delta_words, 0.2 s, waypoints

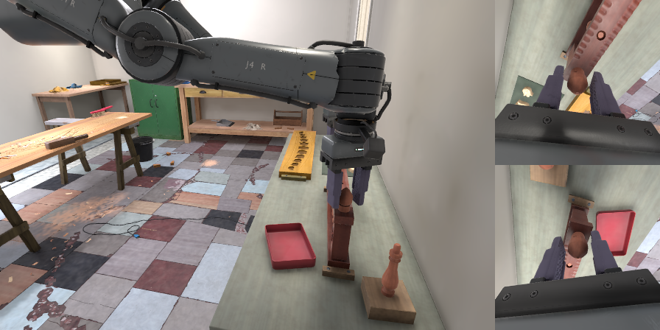R 180 273 483, 0 100 0, -98 0 -19, 40. L 256 273 782, 0 100 0, -100 0 -8, 40. Base. Camera 1123, -1 38 92, 100 3 0

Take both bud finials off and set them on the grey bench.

R left 1 down 1 cw 27 L away 1 cw 26 B500500500
